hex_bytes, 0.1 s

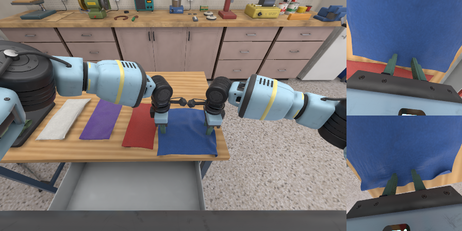R 152 481 349, 1 100 0, 1 0 100, 38. L -44 482 358, 1 100 -1, -1 -1 -100, 38. Base. Head 0 49. Camera 1356, 0 75 66, 100 0 0

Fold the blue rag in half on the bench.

800804815800800800A8480180080A8037F27FFA88800800800800800
